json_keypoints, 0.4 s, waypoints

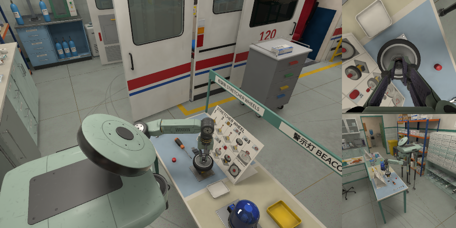R 610 168 134, 0 0 -100, -85 53 0, 17. Base. Camera 90 -476 1102, 34 71 -62, 90 -44 -1
{"arm": {"points": [610.1, 168.4, 254.3, 625.5, 158.6, 134.3, 594.5, 178.0, 134.3]}, "base": [0.0, 0.0, 0.000]}

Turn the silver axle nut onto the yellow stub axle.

{"arm": {"points": [610.2, 168.2, 255.4, 612.1, 152.5, 135.4, 608.4, 184.0, 135.5]}, "base": [0.0, 0.1, 0.000]}
